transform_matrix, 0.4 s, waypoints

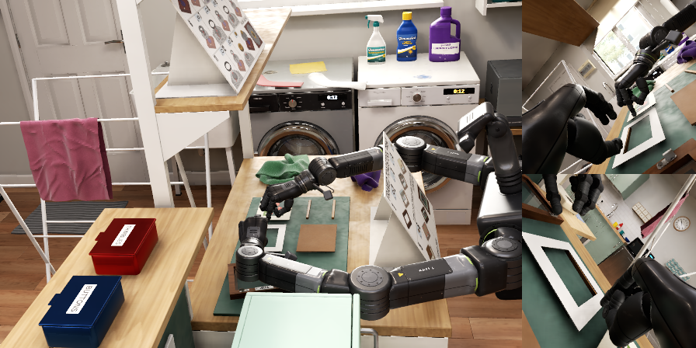R 777 47 41, 46 23 -86, 55 68 48, 0, tips 22 44 81, 17 48 125, 6 43 75, -10 40 66, -23 39 60. L 726 204 82, 30 -68 -67, -19 64 -74, 27, tips 15 -26 125, 23 -68 126, 6 -68 125, -10 -40 66, -22 -39 59. Base. Camera 52 1511 975, 41 -81 -43, -91 -41 -9
right matrix: -0.692 0.553 0.463 0.777 0.697 0.679 0.230 0.047 -0.187 0.482 -0.856 0.041; gripper: 0.000; thumb: 0.022 0.044 0.081; index: 0.017 0.048 0.125; middle: 0.006 0.043 0.075; ring: -0.010 0.040 0.066; little: -0.023 0.039 0.060
left matrix: -0.933 -0.195 0.301 0.726 -0.354 0.640 -0.682 0.204 -0.060 -0.743 -0.667 0.082; gripper: 0.027; thumb: 0.015 -0.026 0.125; index: 0.023 -0.068 0.126; middle: 0.006 -0.068 0.125; ring: -0.010 -0.040 0.066; little: -0.022 -0.039 0.059
base: 0.000 0.000 0.000

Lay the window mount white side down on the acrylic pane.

right matrix: -0.692 0.554 0.463 0.776 0.697 0.679 0.231 0.045 -0.186 0.482 -0.856 0.041; little: -0.022 0.038 0.060
left matrix: -0.933 -0.196 0.300 0.725 -0.354 0.641 -0.682 0.202 -0.059 -0.743 -0.667 0.081; gripper: 0.028; little: -0.021 -0.040 0.059
